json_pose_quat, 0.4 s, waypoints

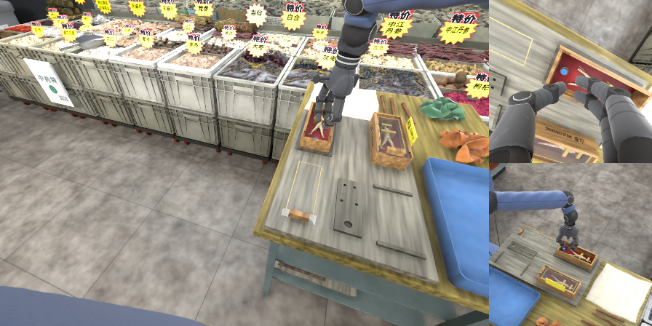R 794 166 113, -3 6 -100, 81 58 1, 14, tips 0 -19 177, 15 18 178, -15 17 178. Base. Camera 125 43 520, 60 40 -69, 55 -84 0
{"arm": {"position": [0.794, 0.166, 0.113], "rotation": [0.028, -0.458, -0.888, -0.018], "gripper": 0.014, "thumb": [0.000, -0.019, 0.177], "index": [0.015, 0.018, 0.178], "middle": [-0.015, 0.017, 0.178]}, "base": [0.000, 0.000, 0.000]}

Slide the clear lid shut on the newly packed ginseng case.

{"arm": {"position": [0.802, 0.164, 0.127], "rotation": [-0.018, -0.586, -0.809, -0.027], "index": [0.015, 0.017, 0.178]}}
